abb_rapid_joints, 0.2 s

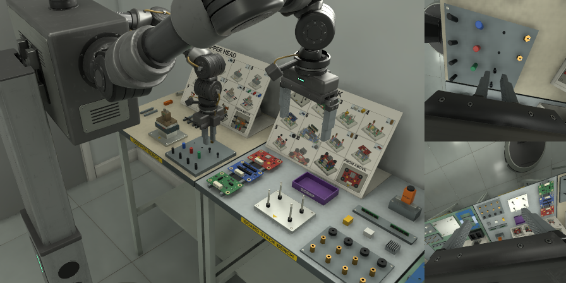R joints -6 125 9 120 -72 31 130, 358 -505 1313, 0 0 -100, 0 100 0, 110. L joints 76 4 -111 79 -65 -9 82, 494 54 931, 0 0 -100, 99 11 0, 24. Torso joints 931. Base. Camera -247 -1032 1774, 48 69 -54, 82 -58 -1
T_ROB_R: MoveAbsJ [-5.8,125.2,8.8,120.0,-72.1,30.6,129.6], vmax, fine, tool0;
T_ROB_R: g_MoveTo 110.0;
T_ROB_L: MoveAbsJ [76.4,4.0,-111.4,78.6,-65.4,-9.3,81.6], vmax, fine, tool0;
T_ROB_L: g_MoveTo 23.9;
Set_torso [930.7];
Set_base [0.0,0.0,0.0];

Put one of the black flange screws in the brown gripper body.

T_ROB_L: MoveAbsJ [76.1,3.9,-111.5,78.1,-65.3,-9.1,81.2], vmax, fine, tool0;
